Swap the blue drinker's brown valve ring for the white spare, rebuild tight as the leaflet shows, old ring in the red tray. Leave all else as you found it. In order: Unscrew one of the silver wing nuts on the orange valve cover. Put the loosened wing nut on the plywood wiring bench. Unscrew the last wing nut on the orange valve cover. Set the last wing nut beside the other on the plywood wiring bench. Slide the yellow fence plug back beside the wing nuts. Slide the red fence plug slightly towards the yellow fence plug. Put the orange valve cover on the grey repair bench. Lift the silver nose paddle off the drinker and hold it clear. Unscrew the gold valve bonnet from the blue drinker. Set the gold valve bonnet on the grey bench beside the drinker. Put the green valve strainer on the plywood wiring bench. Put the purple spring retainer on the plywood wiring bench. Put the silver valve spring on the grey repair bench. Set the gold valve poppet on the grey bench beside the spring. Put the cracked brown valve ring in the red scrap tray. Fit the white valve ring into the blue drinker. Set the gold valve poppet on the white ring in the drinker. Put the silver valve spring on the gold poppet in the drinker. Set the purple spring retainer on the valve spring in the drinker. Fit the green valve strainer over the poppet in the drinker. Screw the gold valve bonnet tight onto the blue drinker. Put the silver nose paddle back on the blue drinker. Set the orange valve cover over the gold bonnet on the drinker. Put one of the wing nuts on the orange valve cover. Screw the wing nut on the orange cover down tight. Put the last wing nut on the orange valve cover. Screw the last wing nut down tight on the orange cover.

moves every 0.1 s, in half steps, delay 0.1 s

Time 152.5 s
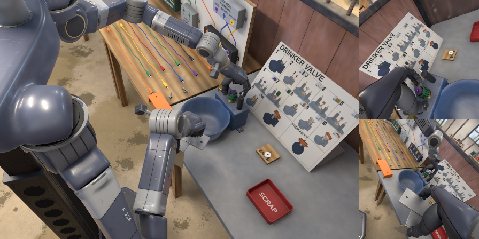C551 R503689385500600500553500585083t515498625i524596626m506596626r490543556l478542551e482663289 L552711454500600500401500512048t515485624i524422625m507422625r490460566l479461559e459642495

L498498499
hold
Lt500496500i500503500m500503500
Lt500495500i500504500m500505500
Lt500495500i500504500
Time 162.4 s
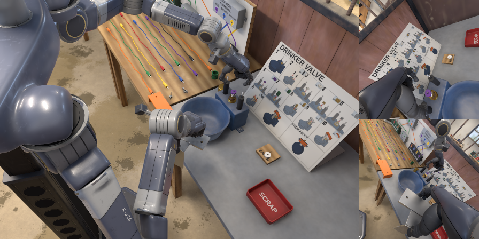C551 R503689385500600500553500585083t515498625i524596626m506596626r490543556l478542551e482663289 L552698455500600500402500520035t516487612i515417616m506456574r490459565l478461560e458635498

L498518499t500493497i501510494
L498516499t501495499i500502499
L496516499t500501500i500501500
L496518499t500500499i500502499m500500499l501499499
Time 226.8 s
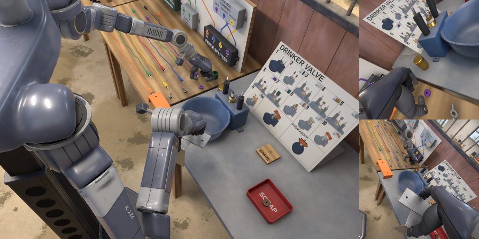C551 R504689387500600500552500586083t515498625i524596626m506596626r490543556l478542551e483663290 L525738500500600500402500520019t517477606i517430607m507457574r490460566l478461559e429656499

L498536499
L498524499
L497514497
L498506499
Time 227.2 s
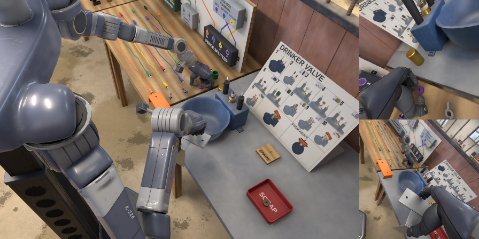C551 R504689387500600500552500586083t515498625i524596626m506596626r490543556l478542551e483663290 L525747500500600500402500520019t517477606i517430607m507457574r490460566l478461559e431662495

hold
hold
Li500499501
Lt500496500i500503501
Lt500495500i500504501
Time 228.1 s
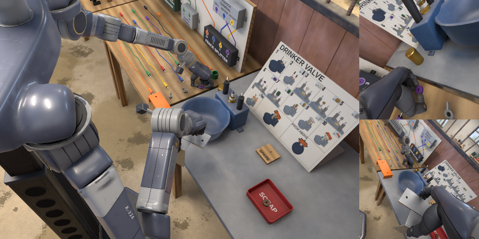C551 R504689387500600500552500586083t515498625i524596626m506596626r490543556l478542551e483663290 L525748500500600500402500520011t517472606i517435607m507457574r490460566l478461559e432663495

Lt500498500i500504501
Lt500497500i500504501
Li500502500
Rt503539498 Lt500499499r500500499
Lt501497498i501503498m500500497r500500497l501500498
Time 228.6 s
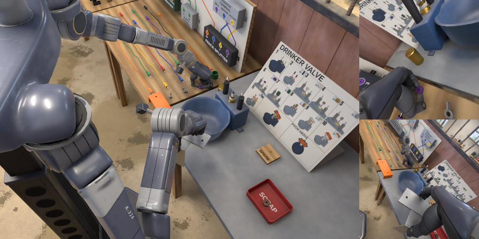C551 R504689387500600500552500586083t515498625i524596626m506596626r490543556l478542551e483663290 L525748500500600500402500520007t517470607i518438608m507457574r490460566l478461559e431663495

Lt501495498i501505498
L498498499i501505498m500500497r500500497l501500497
L499486497t501495498i501507498m500500497r500500497e503486510
L499470497m500500497r500500497l500500498
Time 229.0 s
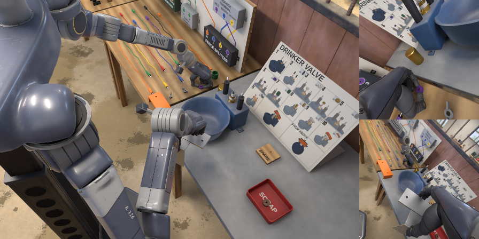C551 R504689387500600500552500586083t516498625i524596626m506596626r490543556l478542551e483663290 L525748500500600500402500520007t518469606i518438607m507457571r490460563l479460557e431663495

L498452499t500494498i501507497m500500497r500500497l500500498
L498438499m500500497r500500497l500500498
L498420499
L499406497m500500497r500499497l500499498e487444533
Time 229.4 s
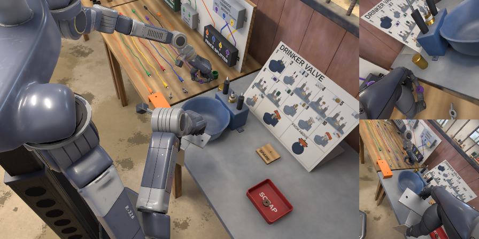C551 R504689387500600500552500586083t516498625i524596626m506596626r490543556l478542551e483663290 L525736500500600500402500520007t518469607i518438608m507457567r490460559l479460554e429657499

L500400496e491438533
L503400493e493440527
L510402480m500499498r500499499l500499498e503444520
Rt501539498 L518408466e517446516
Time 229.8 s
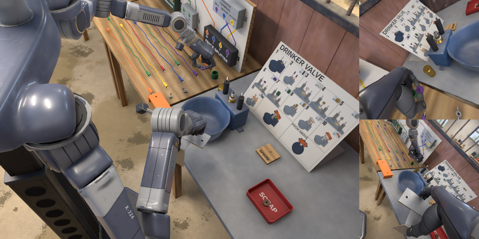C551 R504689387500600500552500586083t516498625i524596626m506596626r490543556l478542551e483664290 L526715499500600500402500520007t518469607i518438608m507457565r490459557l478459552e426644506

L527422448
L536440433m500499499r499498499
L545458421
L549474416e567478488
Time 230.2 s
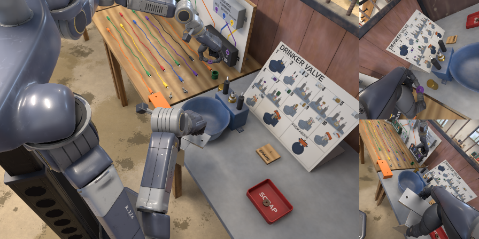C551 R504689387500600500552500586083t516498625i524596626m506596626r490543556l478542551e483663290 L533700487500600500402500520007t518469607i518438608m507455563r490458556l478459551e431634508

L550486414e572484482
L549492412e572492475
L547496411e575494470
L545500415e573498465
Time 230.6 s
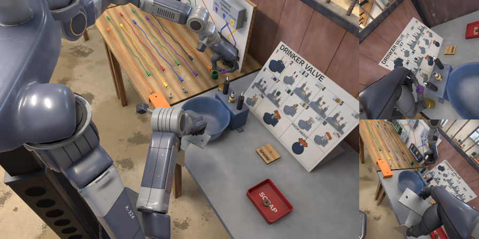C551 R504689387500600500552500586083t516498625i524596626m506596626r490543556l478542551e483663290 L544697468500600500402500520007t518469607i518438608m507455563r490457556l478459551e446630505

L536518433e560514464
Rt500539498 L526536452e540520471
L510546474
L500542494
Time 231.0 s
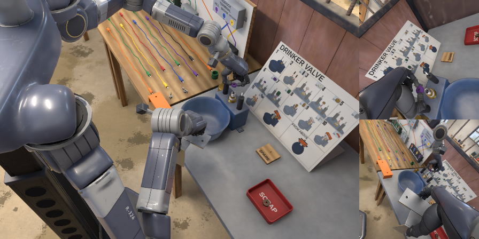C551 R504689387500600500552500586083t515498625i524596626m506596626r490543556l478542551e483664290 L552702455500600500402500520007t518469607i518438608m507455563r490457556l478459551e459632498

L497526501
hold
hold
hold
L498500499
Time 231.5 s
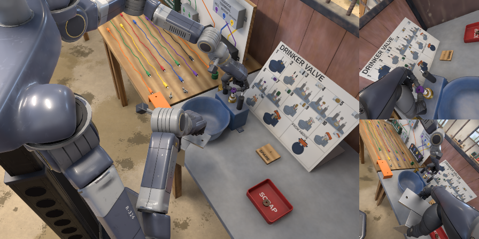C551 R504689387500600500552500586083t515498625i524596626m506596626r490543556l478542551e483664290 L552707455500600500402500520007t518469607i518438608m507455563r490457556l478459551e460635496

L500504500
L500506500
L498506499
L496506499
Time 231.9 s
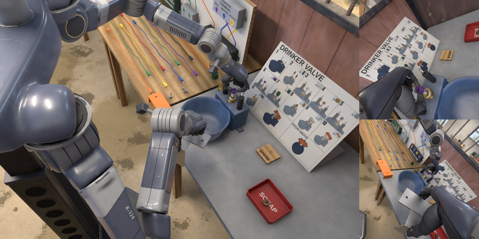C551 R504689387500600500552500586083t515498625i524596626m506596626r490543556l478542551e483664290 L552708455500600500402500520007t518469607i518438608m507455563r490457556l478459551e460636496

L496508499
hold
hold
hold
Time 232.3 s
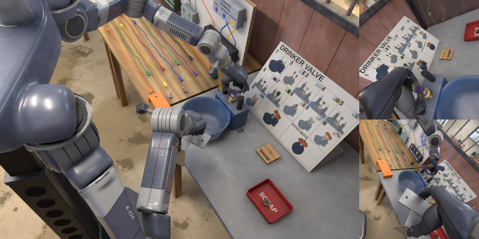C551 R504689387500600500552500586083t515498625i524596626m506596626r490543556l478542551e483664290 L552710455500600500402500520007t517469607i518438608m507455563r490457556l478459551e460637496

Lt500497498i501504498
Lt501500500i500501500
L498496499t500502500i500498500
L498494499t500503500i500497500
L498484499t499505501i499495500
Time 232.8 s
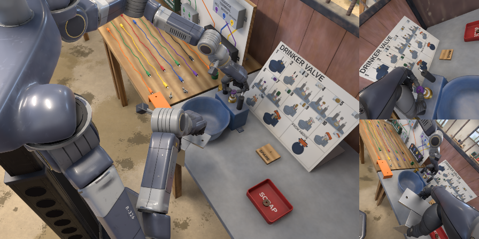C551 R504689387500600500552500586083t515498625i524596626m506596626r490543556l478542551e483664290 L552710455500600500402500520009t518470607i518437608m507455563r490457556l478459551e460637496

L497470501t499507501i499493500m500501504r500501504l500501503
L497452503t499505500m500502507e499472508
L496442509500498500500m500501508r500502507l501502506e498466510
L491454537500492500500t500500499m500500507l501501504e485476516
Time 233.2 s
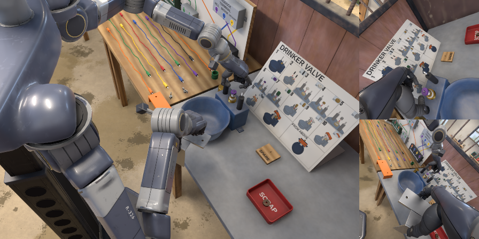C551 R504689387500600500552500586083t515498625i524596626m506596626r490543556l478542551e483663290 L552702455500600500402500520018t517477607i517430608m507457568r490458559l478460553e459633497

L487472570500484500500r500499503l500500502e469486522
Rt502539498 L483488590500480500500m500500503r500500502l500500502e462492524
L483498597500478500500r500500502e461498521
L482502598500478500500r500501503e465500518
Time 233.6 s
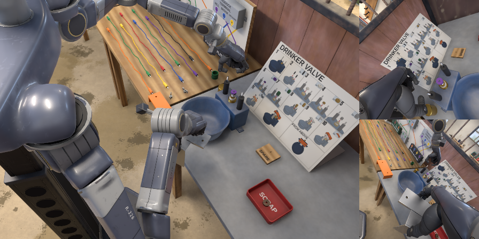C551 R504689387500600500552500586083t515498625i524596626m506596626r490543556l478542551e483663290 L550697471500600500400500508018t517477607i517430608m507456573r490459564l478460557e453629502

L483502597500478500500r500500501l501500502e471502514
L483504595500478500500r500501501e470506511
L483506595500478500500e477506508
L482518592500476500500e481510505
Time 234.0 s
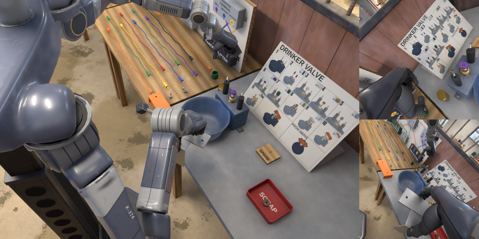C551 R504689387500600500552500586083t515498625i524596626m506596626r490543556l478542551e483664290 L546698493500600500400500491018t517477606i517430608m507456574r490460566l479461559e445630505

L485532586502474501500e489518500
L487552575503480499500e498528495
L489568560501488498500e502538490
L490582541e509546484
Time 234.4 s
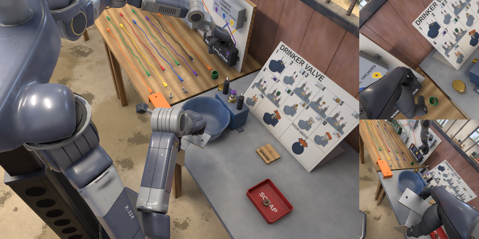C551 R504689387500600500552500586083t515498625i524596626m506596626r490543556l478542551e483663290 L543707511500600500403500475018t517477606i517430608m507456574r490460566l479461560e442633506

L493588523
L496580509
L497566501
L499538497
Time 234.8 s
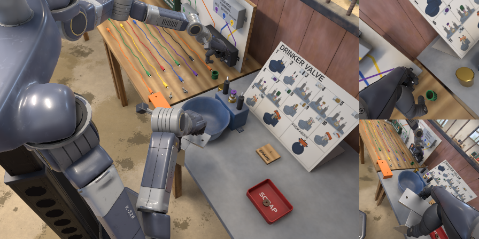C551 R504689387500600500552500586083t515498625i524596626m506596626r490543556l478542551e483664290 L542726516500600499404500474018t517477606i517430608m507456574r490460566l479461560e444644502

hold
hold
Rt503539498
hold
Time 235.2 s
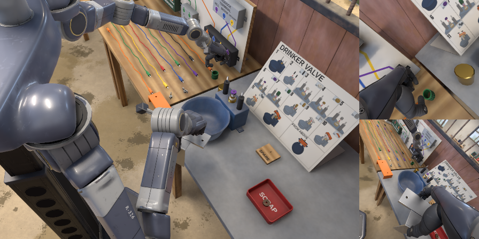C551 R504689387500600500552500586083t515498625i524596626m506596626r490543556l478542551e483663290 L542729516500600500404500474018t517477606i517430608m507456574r490460566l479461560e445647500

hold
hold
L499496497
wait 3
Lt500501501i500499502m500500501
Lt501505508i500491510m499499512
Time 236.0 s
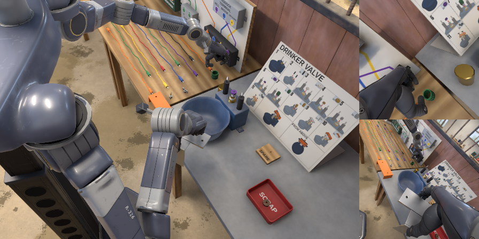C551 R504689387500600500552500586083t516498625i524596626m506596626r490543556l478542551e483664290 L542729516500600500404500474018t517477607i517430608m507456574r490460566l479461560e445647500

Lt501517516i501478516m498486535
Lt501528516i505470514m499463547
Lt499528509i507476506m501443538
Lt498520501i506488500m501457518
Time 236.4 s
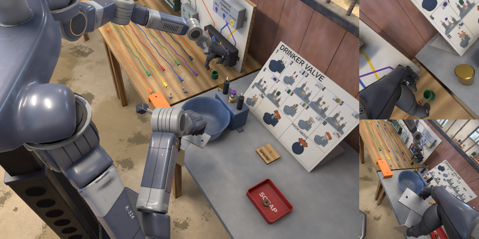C551 R504689387500600500552500586083t516498625i524596626m506596626r490543556l478542551e483664290 L542729516500600500404500474065t518498624i519401626m505435617r490460566l479461560e445647500

Lt497509498i503496499m501472502
Lm500487499
hold
Rt501539498
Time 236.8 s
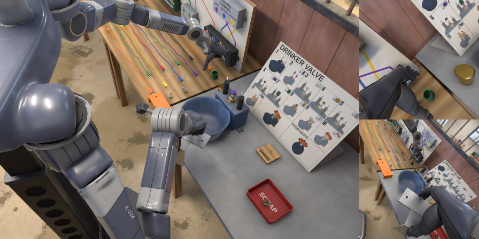C551 R504689387500600500552500586083t516498625i524596626m506596626r490543556l478542551e483664290 L542729516500600500404500474096t515512623i524394624m506395626r490460566l479461560e445647500

L497500497t500490502i500505501m500506500
L497506497t500482502i500512501m500512500
L497514497i500513501
L497516497t500489500i500511500m500511500
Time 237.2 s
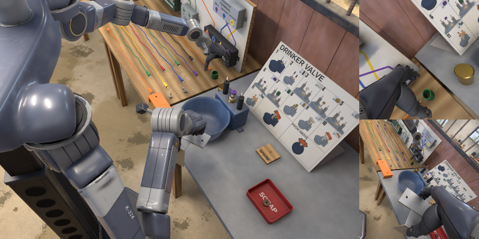C551 R504689387500600500552500586083t516498625i524596626m506596626r490543556l478542551e483664290 L542730516500600500404500474082t515500625i524403626m506402626r490460566l479461560e445648499

L497516497t500490500i500511500m500512500
L498516499t500488500i500511500m500512500
L498516499t500494500i500511500m500512500
L496516499502500501500t500497500i500504500m500505500
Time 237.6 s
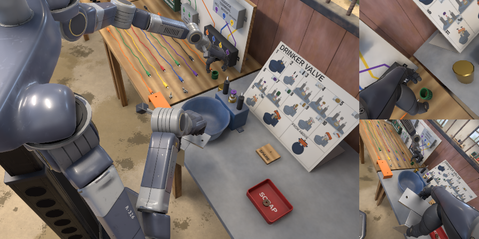C551 R504689387500600500552500586083t516498625i524596626m506596626r490543556l478542551e483664290 L542734516500600500404500474055t515486625i524417626m506416626r490460566l479461560e446650498

L497514497t500498500i500505500m500505500
L498514499m500504500
L498514499t500497500
L497514497t500496499i500503499m500503499
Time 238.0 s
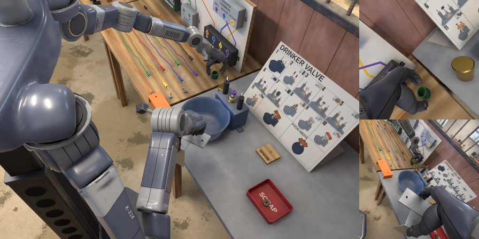C551 R504689387500600500552500586083t516498625i524596626m506596626r490543556l478542551e483664290 L542738516500600500404500474046t515484625i524423626m506423626r490460566l479461560e447652496

L497512497t500500499i500501500m500501500
Lt500500499
Lt500501500
Rt500539498
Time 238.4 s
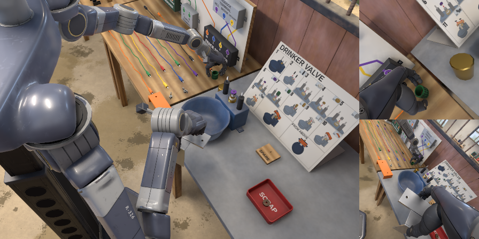C551 R504689387500600500552500586083t516498625i524596626m506596626r490543556l478542551e483664290 L542740516500600500404500474043t515482624i524424626m506424626r490460566l479461560e448654494

hold
Lt500495501i500506500m501505500
hold
Lt500495500i500506500m500506500
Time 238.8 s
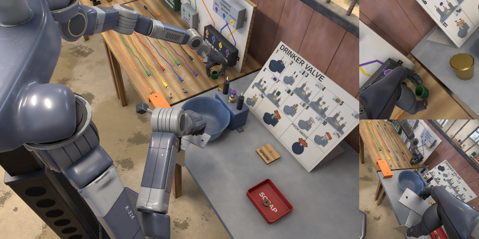C551 R504689387500600500552500586083t515498625i524596626m506596626r490543556l478542551e483664290 L542740516500600500404500474038t515480625i524427626m506427626r490460566l479461560e448654495

Lt500495500i500506500m500506500
Lt500495500i500506500m500506500
Lt500495500i500506500m500506500
Lt500500499i500506500m500501500
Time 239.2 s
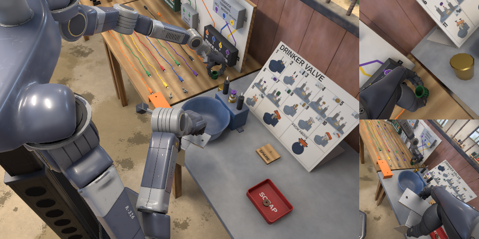C551 R504689387500600500552500586083t515498625i524596626m506596626r490543556l478542551e483664290 L542740516500600500404500474027t515476625i524434626m507433626r490460566l479461560e448654495

Lt500496499i500502499m500502499
Lt501490498i499503499m500504498r500500498l500500499
Lt501485497i499504498m500506498r500500497l500500497
L498494499t501487497m500505498
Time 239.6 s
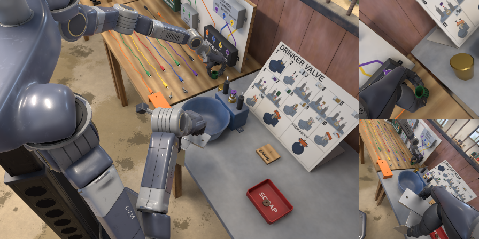C551 R504689387500600500552500586083t515498625i524596626m506596626r490543556l478542551e483664290 L542740516500600500404500474025t515475625i524436626m507434626r490460565l479461559e448654495

L498480499r500500497l501500497e501484509
L499464497r500500497l501499498
L499444497i499506499m499506498l501499498
L496426499r500500497l500500498
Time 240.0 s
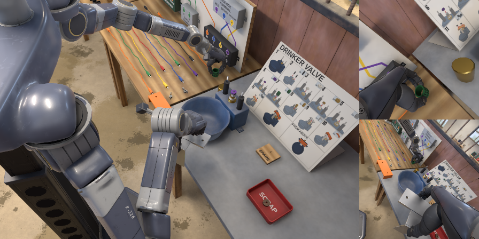C551 R504689387500600500552500586083t515498625i524596626m506596626r490543556l478542551e483663290 L542735516500600500404500474024t515474624i524435626m507434626r490460561l479460556e447651497

Rt503539498 L496408499i499507498l500500498e483448532
L497396497r500499497l500500498e484440530
L499392491l500499498e488440525
L502394479t501488497i499506498r500499498l500499498e490442520
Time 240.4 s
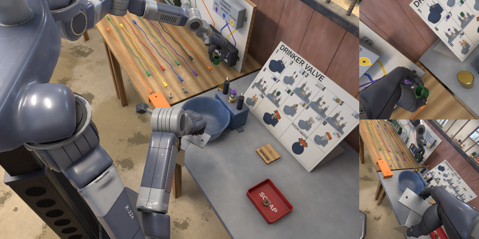C551 R504689387500600500552500586083t515498625i524596626m506596626r490543556l478542551e483663290 L542714516500600501404500474024t515474624i524436625m506434626r490460558l479460553e443640504

L504402458498502499500e498446514
L507414440498508499500
L511434420499516502500r500499499l500499499
L513454404499520502500e521476496
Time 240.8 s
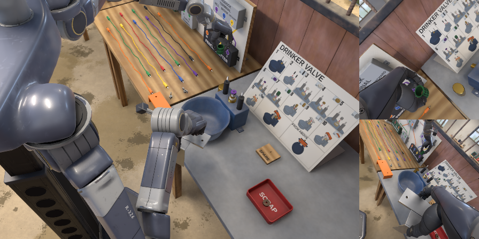C551 R504689387500600500552500586083t515498625i524596626m506596626r490543556l478542551e483664290 L544694506501600500403501478024t515474624i524436625m506434626r490459557l478459552e441628507

L515476394500522500500e527484492
L514490391500520500500r499498499e533492487
L514494391500520500500e539500483
L514494391500520500500e545500479
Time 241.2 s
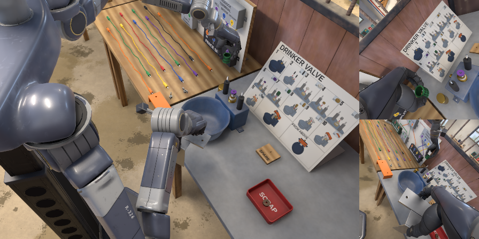C551 R504689387500600500552500586083t515498625i524596626m506596626r490543556l478542551e483663290 L547690483500600500400500493024t515474624i524436625m506434626r490457556l478458551e446624506

L514494391500520500500e548498476
L514500396498518499500e550504473
L512518412498514499500e546512471
L506534436500512500500
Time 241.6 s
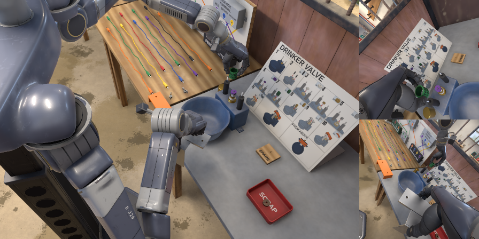C551 R504689387500600500552500586083t516498625i524596626m506596626r490543556l478542551e483664290 L551690460500600500400500508024t515474624i524436625m506434626r490457556l478458551e456624501

L503544467
L497544490
L496526500
hold
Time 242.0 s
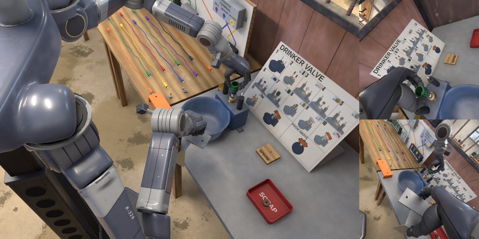C551 R504689387500600500552500586083t516498625i524596626m506596626r490543556l478542551e483663290 L552699453500600500401500511024t515474624i524436625m506434626r490457556l478458551e461629497

hold
L498498499
L498500499
L499504497
L498508499
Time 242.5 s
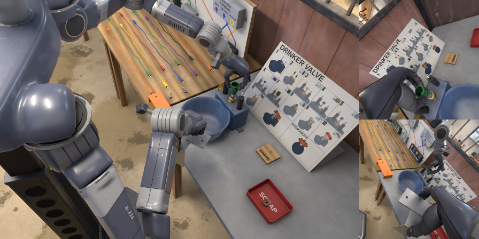C551 R504689387500600500552500586083t516498625i524596626m506596626r490543556l478542551e483663290 L552699454500600500401500511024t515474624i524436625m506434626r490457556l478458551e460630497

L498512499
L498514499
Rt501539498 L498518499
L498522499
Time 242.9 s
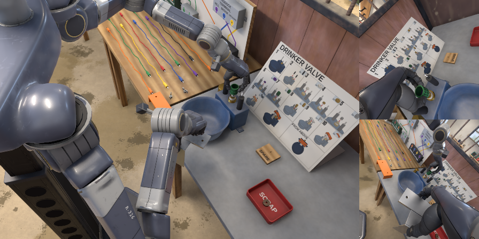C551 R504689387500600500552500586083t516498625i524596626m506596626r490543556l478542551e483663290 L552702454500600500401500511024t515474624i524436625m506434626r490457556l478458551e461632497

L496524499e504508495
L498522499
L502514501
L499508502
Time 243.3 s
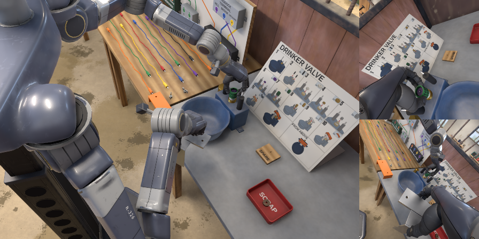C551 R504689387500600500552500586083t515498625i524596626m506596626r490543556l478542551e483664290 L552707454500600500401500511024t515474624i524436625m506434626r490457556l478458551e461634496

hold
L496500500
L494500500t500488497
L493500497
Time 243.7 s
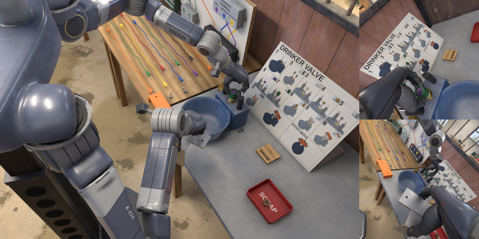C551 R504689387500600500552500586083t515498625i524596626m506596626r490543556l478542551e483664290 L552709454500600500401500511024t515474624i524436625m506434626r490457556l478458551e461635496

L495500496
L498500495
L500498496
L501498498
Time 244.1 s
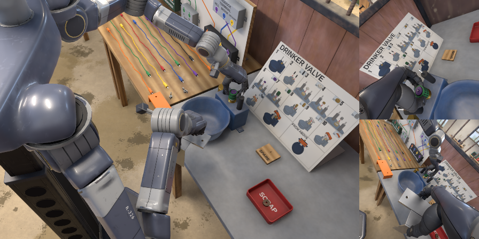C551 R504689387500600500552500586083t515498625i524596626m506596626r490543556l478542551e483664290 L552709453500600500401500511024t514474624i524436625m506434626r490457556l478458551e461635496

L502498501
L501500503
hold
L497498501
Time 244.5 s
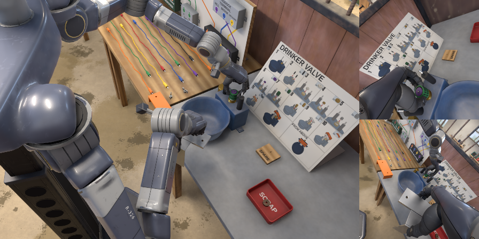C551 R504689387500600500552500586083t515498625i524596626m506596626r490543556l478542551e483664290 L552709454500600500401500511024t514474624i524436625m506434626r490457556l478458551e461635495

L496498500
L494500498
hold
hold
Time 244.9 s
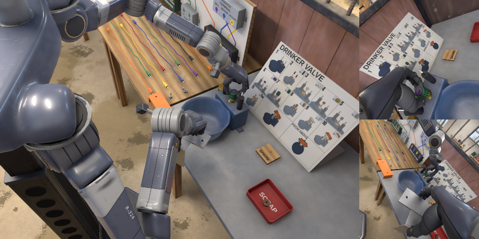C551 R504689387500600500552500586083t515498625i524596626m506596626r490543556l478542551e483664290 L552709454500600500401500511024t514474624i524436625m506434626r490457556l478458551e461635495

L498498499
hold
hold
L497498501
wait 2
L498500499t502489498
L498504499t501495499i499503499m500503499
